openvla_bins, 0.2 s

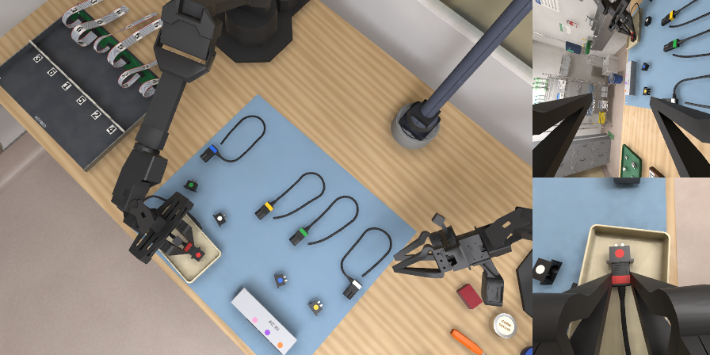R -173 147 939, 38 52 77, -59 77 -23, 19. L 237 151 764, -87 39 32, 30 -10 95, 66. Camera 1817, 0 -27 -96

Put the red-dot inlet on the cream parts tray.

128 128 128 127 129 128 34 128 128 128 128 128 128 255
